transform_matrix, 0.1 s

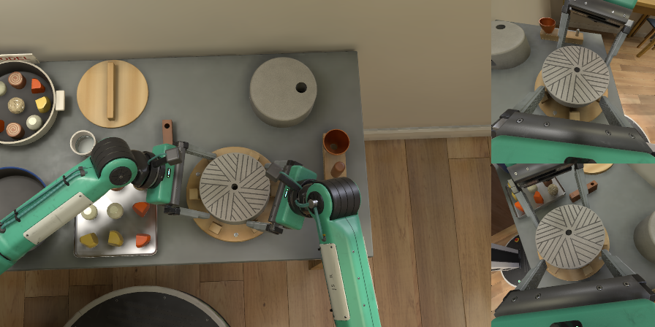R 497 -216 74, 5 58 -81, 100 -10 -1, 110. L 496 -101 66, 8 -75 -66, -99 -11 1, 110. Base. Camera 278 -224 1348, 21 4 -98, 20 -98 0
right matrix: 0.084 0.995 0.052 0.497 0.811 -0.098 0.577 -0.216 0.579 -0.007 -0.815 0.074; gripper: 0.110
left matrix: 0.079 -0.994 0.077 0.496 -0.654 -0.110 -0.749 -0.101 0.752 0.009 -0.659 0.066; gripper: 0.110
base: 0.000 0.000 0.000

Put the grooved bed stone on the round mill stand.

right matrix: 0.072 0.996 0.048 0.496 0.798 -0.086 0.596 -0.210 0.598 -0.005 -0.802 0.077
left matrix: 0.072 -0.995 0.073 0.495 -0.635 -0.102 -0.765 -0.108 0.769 0.009 -0.639 0.072
